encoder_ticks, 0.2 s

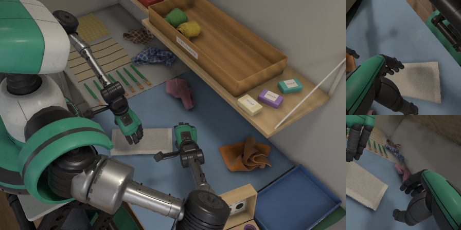R joints 75 54 -114 107 59 3 8, 423 -53 109, 19 36 -91, 43 80 41, 44, tips 15 17 124, 21 76 126, 4 77 126, -13 77 122, -27 79 110. L joints 73 46 -104 132 51 -73 2, 277 97 116, 15 50 -85, -9 87 49, 88, tips 15 5 125, 21 -98 126, 4 -99 125, -13 -99 122, -27 -97 106. Torso joints 349. Base. Camera -26 -653 1092, 38 55 -75, 83 -56 1
2905,2666,755,3268,2715,2078,2141,44,15,17,124,21,76,126,4,77,126,-13,77,122,-27,79,110,2875,2568,868,3547,2623,1221,2074,88,15,5,125,21,-98,126,4,-99,125,-13,-99,122,-27,-97,106,349,0,0,2048

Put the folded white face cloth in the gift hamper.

2906,2667,755,3270,2715,2077,2141,44,15,18,124,21,76,126,4,77,126,-13,77,122,-27,79,110,2867,2593,870,3557,2580,1248,2159,90,15,6,125,21,-100,126,4,-100,125,-13,-101,121,-28,-100,105,348,0,0,2048
